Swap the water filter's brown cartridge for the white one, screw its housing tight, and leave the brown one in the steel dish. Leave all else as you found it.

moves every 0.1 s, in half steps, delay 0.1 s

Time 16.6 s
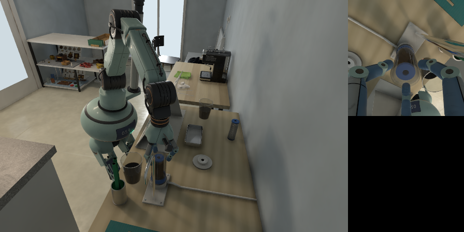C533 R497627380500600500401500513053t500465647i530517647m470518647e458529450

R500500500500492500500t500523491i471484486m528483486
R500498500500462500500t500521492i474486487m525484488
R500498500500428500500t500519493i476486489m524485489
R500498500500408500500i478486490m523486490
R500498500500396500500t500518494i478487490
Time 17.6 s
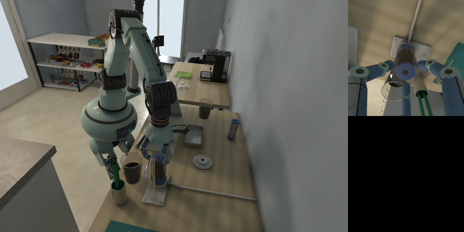C533 R497627380500600500481500402050t500466646i528516646m471517646e458528451

R498498501501388502500t500517494m521487491
R498498501501390502500
R498498501501392502500
R497498499501392502500i480488491m520486491
R497498499503390501500
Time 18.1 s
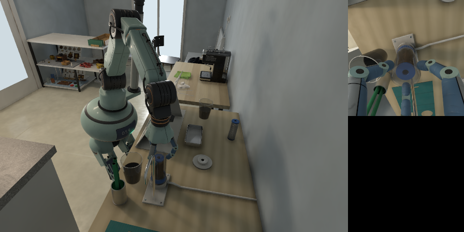C533 R497627381500600500575500434050t500466646i528516646m471517646e458528451

R497498499503390501500
R497498499500390500500
R497498499500390500500
R499498498501390502500
R499498498501392502500
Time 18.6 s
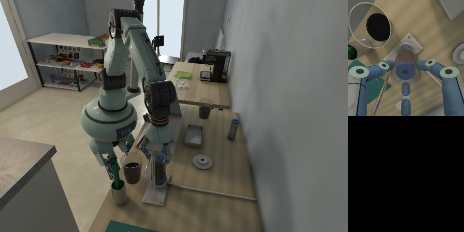C533 R497627381500600500595500532050t500466646i528516646m471517646e458529451

R499498498500392500500
R499498498500392500500
R499498498500390500500
R499498498500400500500
R501498497498414501500t500513496i484490494m516489494
